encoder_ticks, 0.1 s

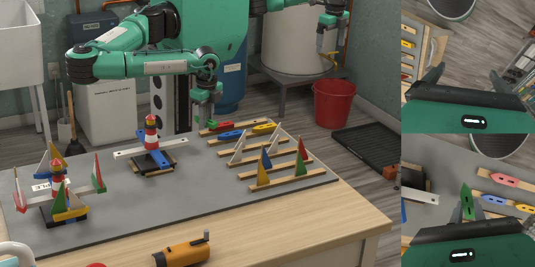R joints 89 65 -90 130 89 -89 52, 437 -280 953, 0 1 -100, -21 98 1, 25. L joints 106 58 -86 120 -74 101 -116, 470 261 1095, 0 1 -100, 0 100 1, 110. Torso joints 609. Base. Camera 1748 -1349 1833, -68 55 -48, 62 78 1
3059,2792,1026,3522,3062,1032,2641,25,3250,2707,1067,3416,1204,3193,728,110,609,0,0,2048

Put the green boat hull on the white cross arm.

3059,2876,1028,3499,3065,1032,2699,0,3246,2708,1064,3418,1199,3189,728,110,613,0,0,2048
